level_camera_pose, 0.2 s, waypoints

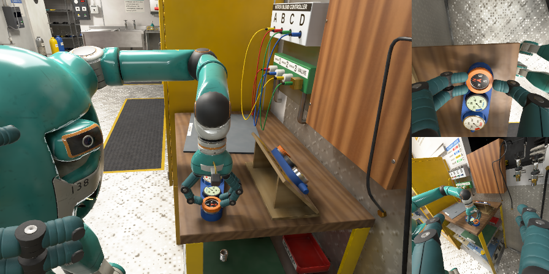R -147 128 177, 69 14 71, 68 19 -70, 126, tips 0 -75 146, 12 74 147, -12 74 147. L 17 414 486, 1 100 -1, -100 1 -3, 38, tips 0 28 130, 12 -27 131, -12 -27 131. Base. Camera 445, 1 44 90, 100 -1 0
R463532294569514571568519430126t500500500i500500500m500500500 L504603371501600499400501497038t500500500i500500500m500500500 B500500500

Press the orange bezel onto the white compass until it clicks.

L504604371501600499400501497023t500482491i500516493m500515494
